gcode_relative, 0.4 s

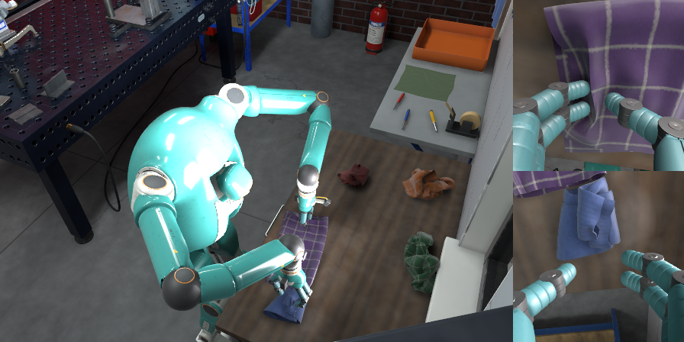R 420 -212 911, 1 0 -100, 100 -8 1, 44, tips 0 -31 146, 12 30 147, -12 30 147. L 334 160 797, 0 0 -100, 12 -99 0, 14, tips 0 15 143, 12 -16 145, -12 -16 145. Base. Camera 658 -836 2078, -33 63 -70, 91 42 -4

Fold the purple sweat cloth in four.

T2 G91 G1 X0.8 Y-2.5 Z-0.8 A0.0 B0.0 C0.0 S0.0
T2 M100 (thumb) 0.0 8.0 5.7
T2 M100 (index) 0.0 -5.4 4.0
T2 M100 (middle) 0.0 -5.5 4.1
